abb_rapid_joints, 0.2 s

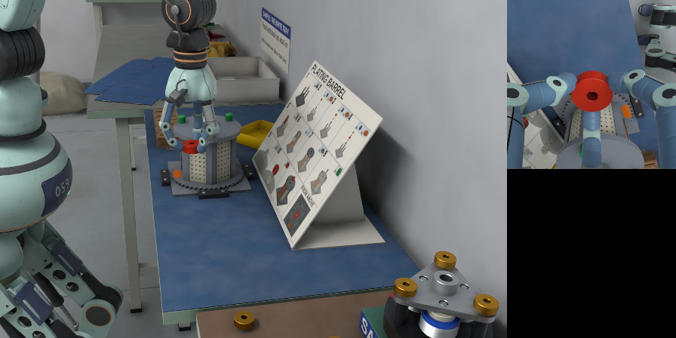R joints 16 11 116 3 44 -164, 385 -116 157, 1 -1 -100, -83 56 -1, 31, tips 0 -23 147, 21 12 146, -20 12 147. Torso joints 260. Base. Camera 585 -1061 556, -8 90 -43, 99 10 3
MoveAbsJ [16.2,10.7,116.1,2.7,44.4,-164.2], vmax, fine, tool0;
g_MoveTo 30.8;
Set_thumb [0.0,-23.2,146.5];
Set_index [20.8,12.2,146.2];
Set_middle [-19.7,11.6,146.8];
Set_torso [260.3];
Set_base [0.0,0.0,0.0];

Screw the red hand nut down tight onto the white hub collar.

MoveAbsJ [10.3,7.2,116.2,2.0,47.9,-164.8], vmax, fine, tool0;
g_MoveTo 16.3;
Set_thumb [0.0,-10.0,141.2];
Set_index [5.6,3.7,138.9];
Set_middle [-3.2,1.1,138.3];
Set_base [0.0,-0.1,0.0];
